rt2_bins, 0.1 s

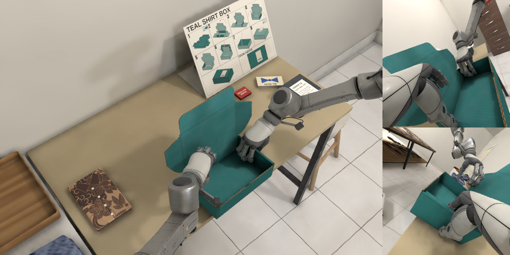R 624 -145 31, 0 20 -98, 2 98 20, 11, tips 15 30 136, 24 55 132, 6 61 134, -11 64 131. L 636 52 119, 19 -33 -92, -52 76 -38, 80, tips 9 6 133, 24 -89 136, 6 -92 135, -11 -91 132. Base. Camera 151 529 1148, 49 -41 -77, -64 -77 1

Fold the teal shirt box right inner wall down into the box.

0 129 128 128 128 128 128 255 128 128 128 128 128 128 128 128 128 128 128 128 123 120 132 130 128 137 107 128 128 128 128 128 128 128 128 128 128 128 128 128 128 128
